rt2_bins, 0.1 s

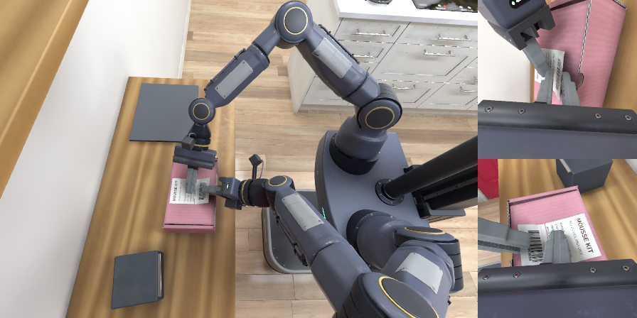R 596 6 963, 16 78 -61, 98 -18 3, 0. L 542 13 969, 80 -21 -57, -58 1 -82, 12. Base. Camera 502 222 1614, -7 -43 -90, -100 1 7

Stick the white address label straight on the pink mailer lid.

0 128 128 128 128 128 128 255 122 128 131 128 128 128 227 128 128 128
